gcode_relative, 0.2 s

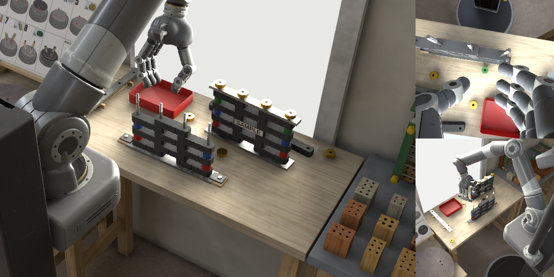R 555 110 1030, -32 -6 -94, -17 98 0, 45, tips 0 -38 176, 30 30 178, 0 30 178, -30 30 178. Base. Camera -554 -716 1975, 66 40 -63, 56 -83 6

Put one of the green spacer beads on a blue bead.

G91 G1 X1.4 Y2.2 Z-24.1 A-0.1 B0.4 C0.2 S34.6
M100 (thumb) 0.0 5.8 -0.9
M100 (index) 0.0 -2.1 -0.5
M100 (middle) 0.0 -3.1 -0.5
M100 (ring) 0.0 -2.1 -0.5
